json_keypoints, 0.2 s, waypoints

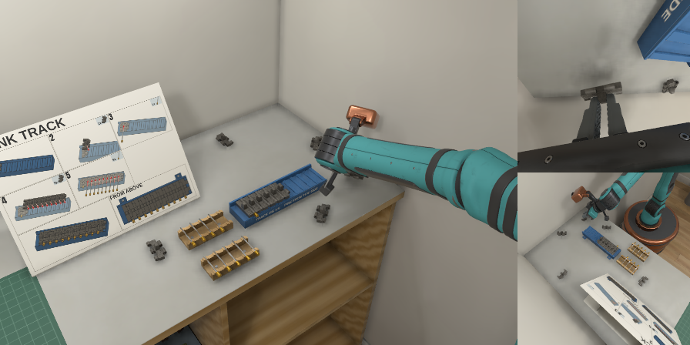R 720 -37 49, 48 -51 -71, 72 69 0, 11. Camera -109 496 824, 73 -24 -64, -32 -95 0
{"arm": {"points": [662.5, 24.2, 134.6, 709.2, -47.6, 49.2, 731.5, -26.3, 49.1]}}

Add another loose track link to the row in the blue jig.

{"arm": {"points": [635.4, 13.3, 157.6, 714.8, -16.2, 72.1, 719.6, 3.2, 72.2]}}
